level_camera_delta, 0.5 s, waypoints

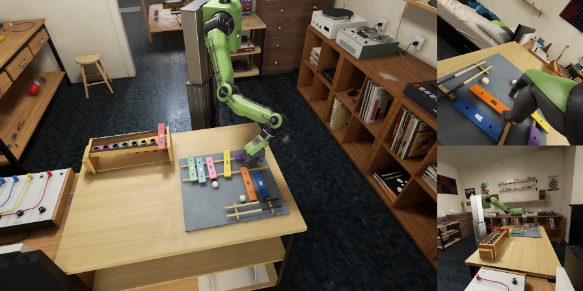R 125 866 813, -2 100 -6, -94 -4 -34, 23, tips 15 21 124, 15 73 126, 6 43 74, -10 40 66. Base. Camera 981, -2 68 74, 100 3 0

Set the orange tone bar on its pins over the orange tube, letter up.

R500551500500500500501t500500500i500500500m500500499r500500500 B500500500
